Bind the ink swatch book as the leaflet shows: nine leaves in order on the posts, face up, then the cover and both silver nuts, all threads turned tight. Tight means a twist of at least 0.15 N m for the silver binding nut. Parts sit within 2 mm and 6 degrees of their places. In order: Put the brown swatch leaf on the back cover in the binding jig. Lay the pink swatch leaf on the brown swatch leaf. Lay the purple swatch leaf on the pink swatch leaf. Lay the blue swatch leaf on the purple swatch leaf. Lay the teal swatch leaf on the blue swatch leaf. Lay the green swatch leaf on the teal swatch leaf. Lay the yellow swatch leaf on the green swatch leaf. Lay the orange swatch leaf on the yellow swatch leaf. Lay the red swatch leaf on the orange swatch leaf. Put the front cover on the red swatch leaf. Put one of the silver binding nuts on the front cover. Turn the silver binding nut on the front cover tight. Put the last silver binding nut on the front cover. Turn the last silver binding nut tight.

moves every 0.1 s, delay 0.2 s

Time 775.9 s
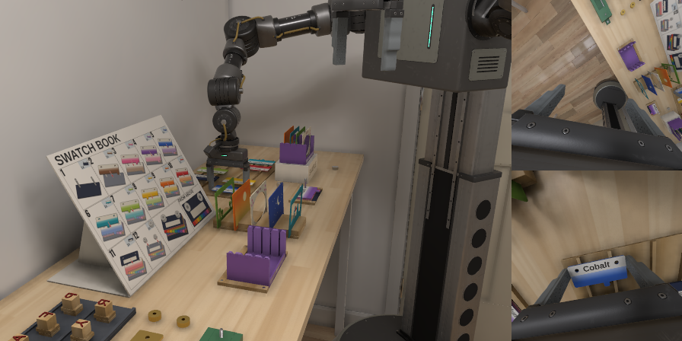C518 R479623579500600500406500533100e489513624 L541519436500600500457500590110e603441440

R508491499500502500500
R516482499500505500500
R519479499500511500500e498486508
R519483499500516500500
R520487499500519500500
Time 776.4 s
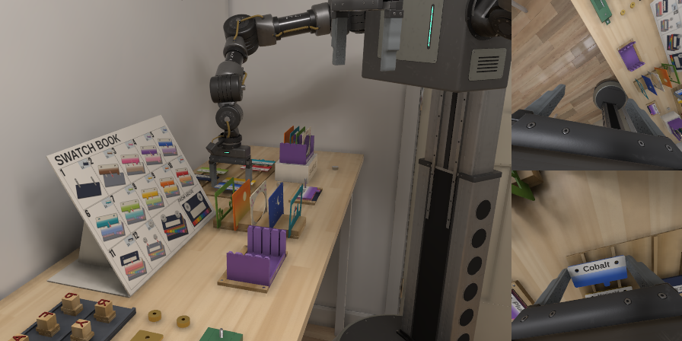C518 R482620579500600500407500536100e489511626 L541520436500600500457500590110e603441440

R521488499500520500500
R521488499500521500500
R522489499500521499500
R523489499500520499500
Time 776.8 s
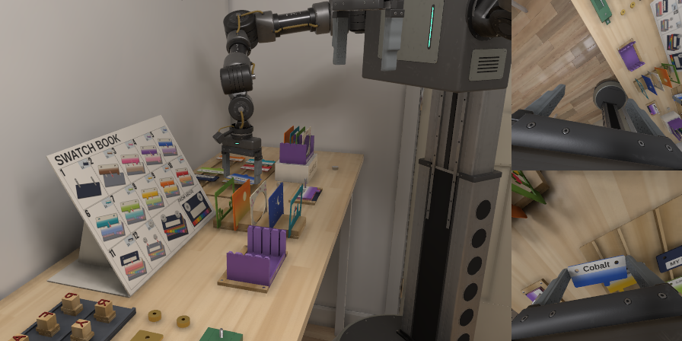C518 R489614579500600500417500555100e489509629 L541519436500600500456500590110e603441440

R524490499500520500500
R524490498500520500500
R524492498500521500500
R525492498500520500500
